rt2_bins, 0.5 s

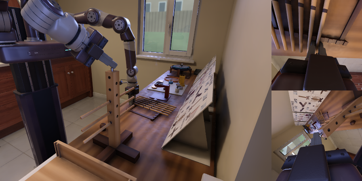R 595 -76 370, 16 79 -59, -37 -51 -78, 0. L 422 315 16, 0 0 -100, -7 -100 0, 16. Base. Camera 921 -453 469, -49 79 -37, 85 53 2

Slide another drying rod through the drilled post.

0 128 128 128 128 128 128 254 128 128 127 128 128 126 255 128 128 128
